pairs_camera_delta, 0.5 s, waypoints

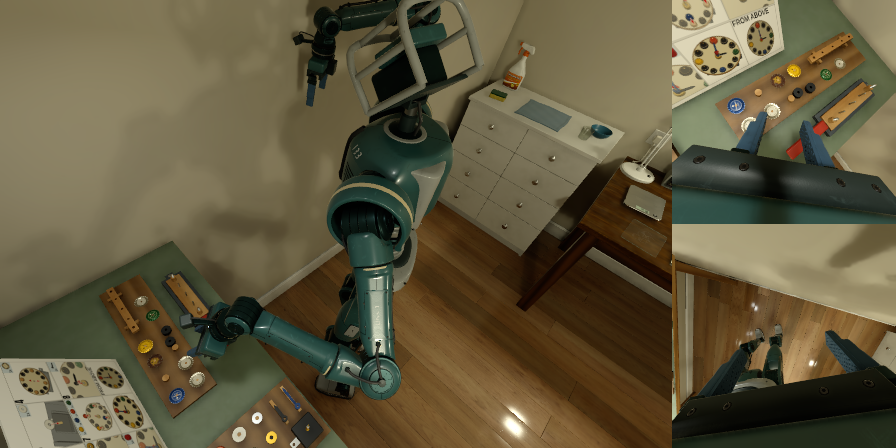R -62 -412 1104, -19 63 75, 29 -70 66, 110. L -330 278 834, -69 44 58, 6 -76 65, 47. Base. Camera 1810, 11 -67 -73

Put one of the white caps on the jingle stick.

R: position x=+0 y=+0 z=+0 | L: position x=-5 y=+66 z=+10 rotation rx=-1.9 ry=-1.7 rz=-6.7 | base forward=+0 left=+0 turn_left=+0.0
